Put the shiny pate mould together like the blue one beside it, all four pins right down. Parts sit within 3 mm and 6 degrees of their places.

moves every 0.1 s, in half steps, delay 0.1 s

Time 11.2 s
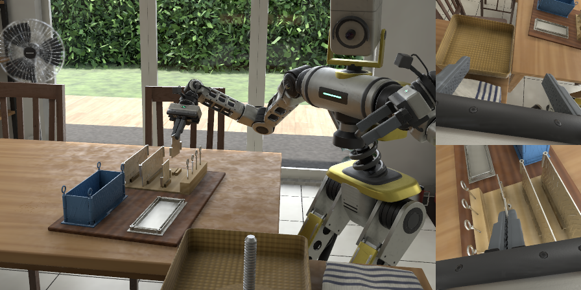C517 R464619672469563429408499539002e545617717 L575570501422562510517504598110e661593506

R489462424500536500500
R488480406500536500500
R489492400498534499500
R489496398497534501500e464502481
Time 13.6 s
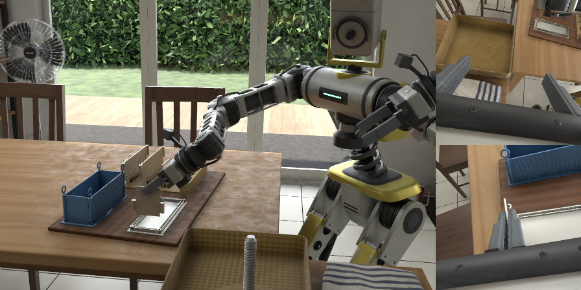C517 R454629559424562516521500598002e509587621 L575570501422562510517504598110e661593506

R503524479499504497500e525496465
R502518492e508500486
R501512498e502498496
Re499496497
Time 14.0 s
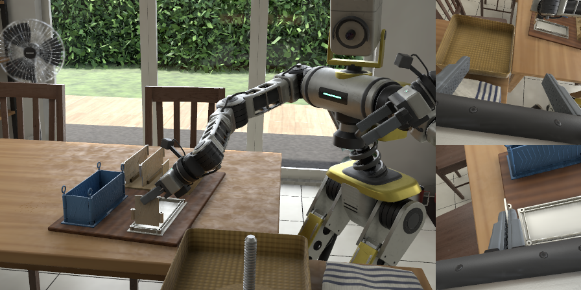C517 R454632556424563518523500597002e512586616 L575570501422562510517504598110e661593506

hold
R500502500
R500502500500502500500
hold
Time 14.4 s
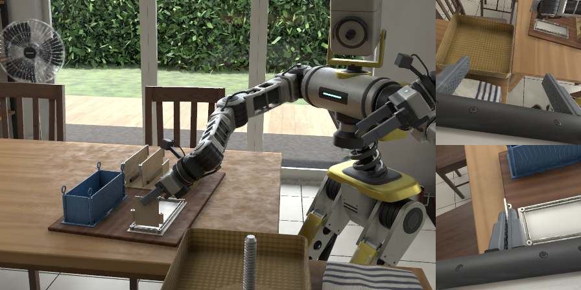C517 R454632556425563518523500597002e512586616 L575570501422562511517504598110e661593506

R502500501500500500500
hold
R500500500
R499500502
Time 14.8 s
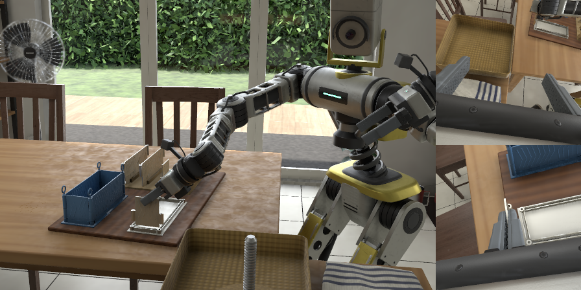C517 R455633556425563518523500597002e512586616 L575570501422562511517504598110e661593506

R498500504
R494502513e488492512
R490506526e477488527
R490512531500498500500e473486530
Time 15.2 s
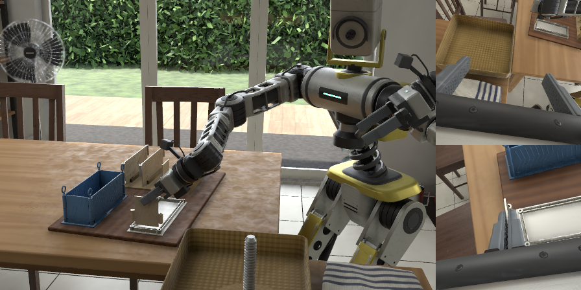C517 R453633559424563518523500597002e509585619 L575570501422562511517504598110e661593506

R492520527e480492524
R495522515501500498500
R497520505
R500518500
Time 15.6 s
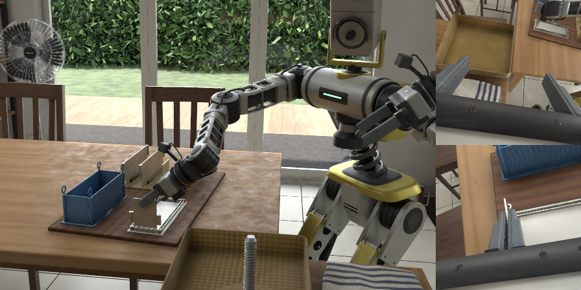C517 R452637563425564518523500597002e507585622 L575570501422562511517504598110e661593506

R500516500
R500512500
R500508500
hold
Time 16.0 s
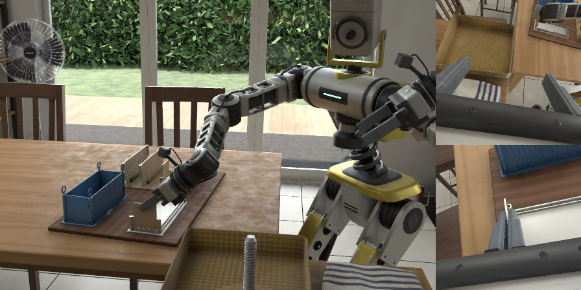C517 R452640563425563518523500597002e508586621 L575570501422562510517504598110e661593506

hold
R500504500500500500533
hold
hold
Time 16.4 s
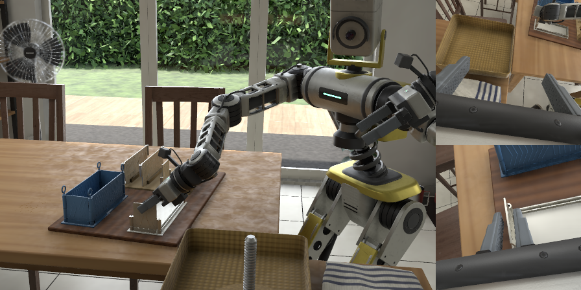C517 R452640563425563518523500597035e508586621 L575570501422562511517504598110e661593506

hold
hold
R503496499
R507490499
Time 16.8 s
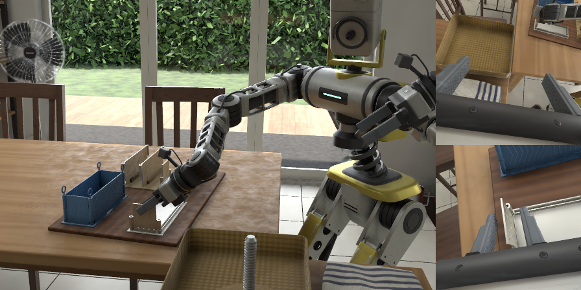C517 R452640563425563518523500597035e508586621 L575570501422562511517504598110e661593506

R516474499500498500500
R523462502500496500500
R522460519500488500500
R514468542500478500500
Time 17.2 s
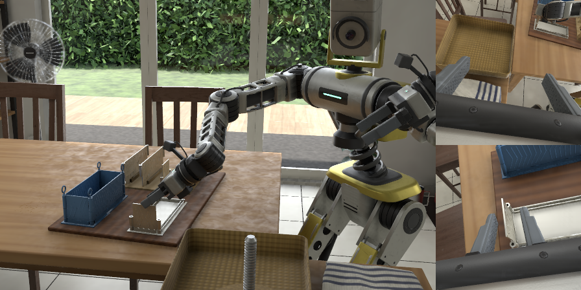C517 R457633564424563514518500598035e504582626 L575570501422562511517504598110e661593506

R505478562501470498500
R500484572501466498500
R500484577500464500500
R500488577500462500500
